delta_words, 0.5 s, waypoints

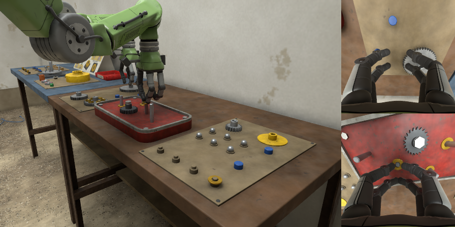R -65 220 802, 0 100 0, -51 0 86, 12, tips 18 -13 146, 18 15 146, -18 5 142, -18 -5 142. L -185 236 1155, 0 100 0, -63 0 78, 35, tips 18 25 146, 18 -25 147, -18 -25 147, -18 26 146. Base. Camera 1082, 0 32 95, 100 1 0

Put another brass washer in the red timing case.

R right 1 down 31 tipaway 0 close 12t500518491i500473486m500484491r500516491 L right 0 open 1t500500500i500500500m500500500r500500500 B500500500
